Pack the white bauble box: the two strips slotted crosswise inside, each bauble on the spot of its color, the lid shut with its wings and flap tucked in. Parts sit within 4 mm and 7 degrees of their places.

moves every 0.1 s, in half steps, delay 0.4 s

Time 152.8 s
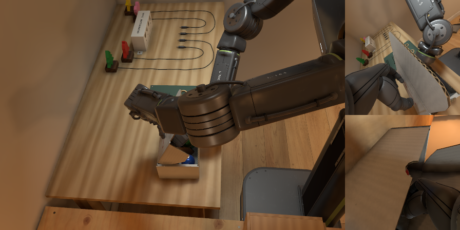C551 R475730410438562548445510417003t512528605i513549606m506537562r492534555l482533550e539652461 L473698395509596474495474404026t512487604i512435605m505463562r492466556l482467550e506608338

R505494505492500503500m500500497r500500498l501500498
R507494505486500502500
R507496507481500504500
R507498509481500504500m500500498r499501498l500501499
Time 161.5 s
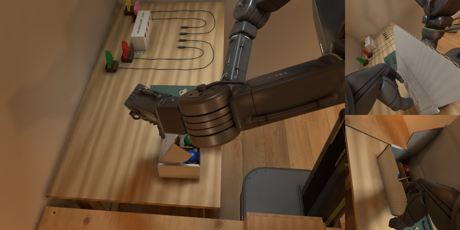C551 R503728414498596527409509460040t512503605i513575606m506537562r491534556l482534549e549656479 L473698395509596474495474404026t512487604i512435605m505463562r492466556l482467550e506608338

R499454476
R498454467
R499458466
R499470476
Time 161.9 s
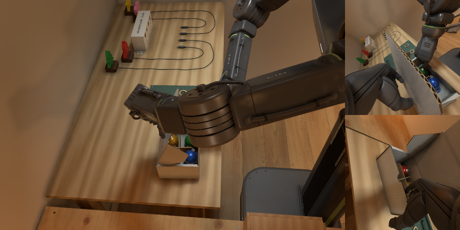C551 R503724413499596527409510460040t512503605i513575606m505537563r491534556l482534549e548654479 L473698395509596473495474404026t512487604i512435605m505463562r492466556l482467550e506608338

hold
hold
hold
R502498500
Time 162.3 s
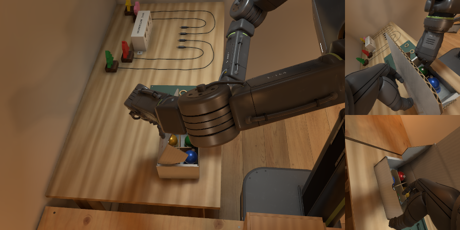C551 R503718409499596527409510460040t512503605i513575606m505537563r491534556l482534549e545654477 L473698395509596474495474404026t512487604i512435605m505463562r492466556l482467550e506608338

hold
R500500498502496502500t501505500i500495500l501499501
R496500497503488504500t501510500i500490500
R493500495507478507500t500511500i500489500
R487500494509468509500t500510500i500489500
R485500494511460512500t500509500i500489500
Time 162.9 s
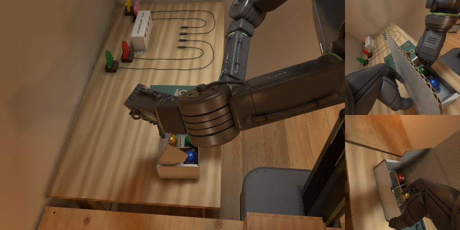C551 R503717408499596527409510460040t512503605i513575606m505537563r491534556l482534549e545653476 L473698395509596474495474404026t512487604i512435605m505463562r492466556l482467550e506608338

R483502492512454514500t500508500i500494500
R483502492512452516500t500501500i500496500e477476505
R481502491512452516500t500504499i500493498m500500499r500500499
R481502493512454516500t500501500i500497500
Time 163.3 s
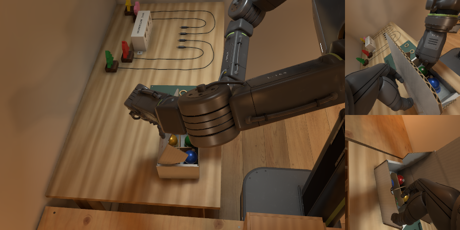C551 R501718407492595530414508450022t513515605i513563606m505537563r491534556l482533550e543652477 L473698395509596474495474404026t512487604i512435605m505463562r492466556l482467550e506608338

R480502495512454516500t500503499i500497499
R480502495512454514500t501509498i501492498m500500499r500500498l500500499
R480504495512452514500t500501500i500499500m500500501r500501500l500499500
R478506495515452512500t500505499i500495499m501500500r500500499l500500499
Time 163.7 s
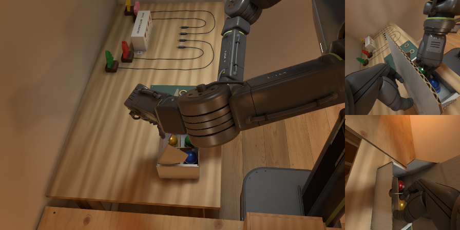C551 R497718406476592532429506430013t513520604i513555605m505536562r491534556l482533550e540648477 L473698395509596474495474404026t512487604i512435605m505463562r492466556l482467550e506608338

R478506495515452512500t499497501i499505501m500500501r500500501l500500501
R478508495515452510500i499504501
R476510495515452510500e469466488
R476512497515452508500
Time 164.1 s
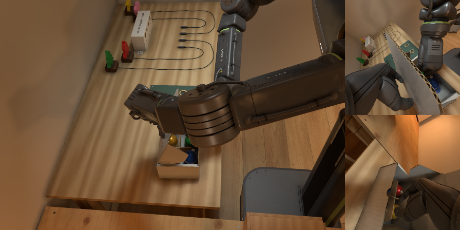C551 R493718405461587530449507414006t513525604i513551604m505536562r492534555l482533550e537645478 L473698395509596474495474404026t512487604i512435605m505463562r492466556l482467550e506608338

R474512497515452508500
R474512498515452506500
R476512499513454506500
R476514499511460506500
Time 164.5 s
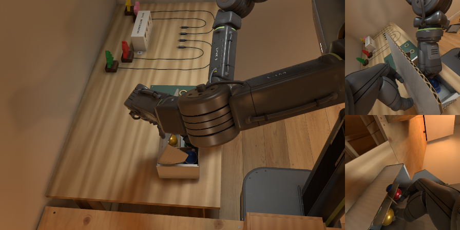C551 R489720404448582525473512404010t513523604i513555605m505536562r492534555l482533550e533641476 L473698395509596473495474404026t512487604i512435605m505463562r492466556l482467550e506608338

R474516498509470505500
R474518498506480503500
R476518499504490503500
R482516500
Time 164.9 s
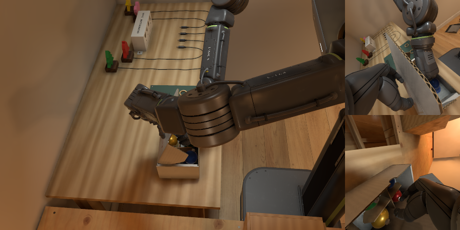C551 R483722403439577516501520402010t513523604i513555605m505536562r492534555l482533550e528635473 L473698395509596473495474404026t512487604i512435605m505463562r492466556l482467550e506608338

hold
hold
R502500500
hold
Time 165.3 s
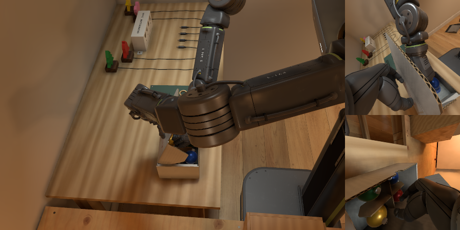C551 R479725403436576512509523403010t513523604i513555605m505536562r492534555l482533550e527635469 L473698395509596474495474404026t512487604i512435605m505463562r492466556l482467550e506608338

hold
R496504499504498503500
R492508499510494503500
R486512498513492506500
R484512498513492506500e496500467
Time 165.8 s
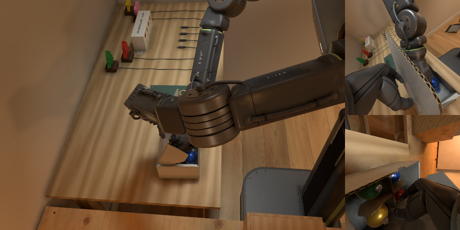C551 R479726403436576512509523403010t513523604i513555605m505536562r492534555l482533550e527635468 L473698395509596474495474404026t512487604i512435605m505463562r492466556l482467550e506608338

R488512498511494506500e502508472
R494512499508496503500e505512480
R498508498
R499506496
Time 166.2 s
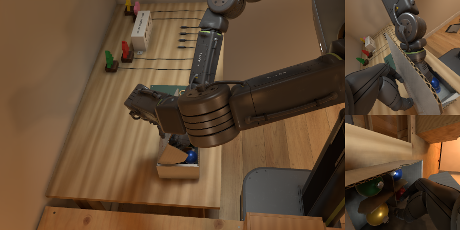C551 R476728402434574514512529405010t513523604i513555605m505536562r492534555l482533550e526635464 L473698395509596474495474404026t512487604i512435605m505463562r492466556l482467550e506608338

R499502496
R501500494
R501498494
R503496494e504506497
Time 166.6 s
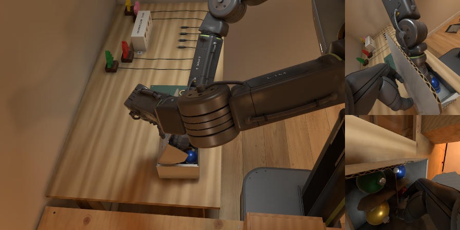C551 R475730402433572516513532406010t513523604i513555605m505536562r492534555l482533550e527636461 L473698395509596474495474404026t512487604i512435605m505463562r492466556l482467550e506608338

R503496494e506508499
R503496496
R501496496
R501494496
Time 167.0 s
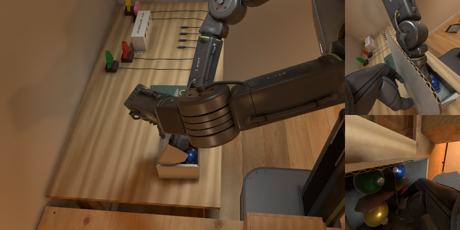C551 R475730401433572516513532406010t513523604i513555605m505536562r492534555l482533550e527637460 L473698395509596474495474404026t512487604i512435605m505463562r492466556l482467550e506608338

R501494494
R501496494
R501496494
R501496494
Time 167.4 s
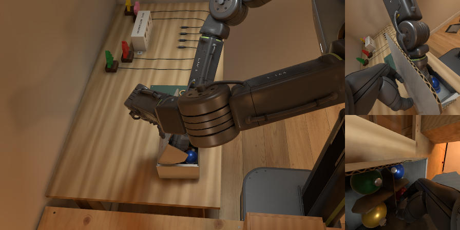C551 R474729400433572516513532406010t513523604i513555605m505536562r492534555l482533550e528637460 L473698395509596474495474404026t512487604i512435605m505463562r492466556l482467550e506608338

R503496494
R503496494
R503496494
R501496496
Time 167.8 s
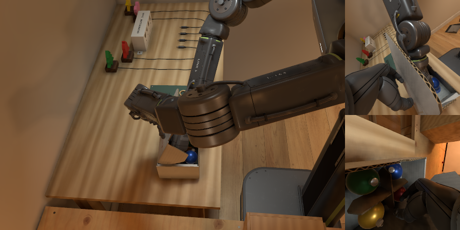C551 R474729399433572516513532406010t513523604i513555605m505536562r492534555l482533550e527637459 L473698395509596474495474404026t512487604i512435605m505463562r492466556l482467550e506608338

hold
hold
R508498503
R514496504
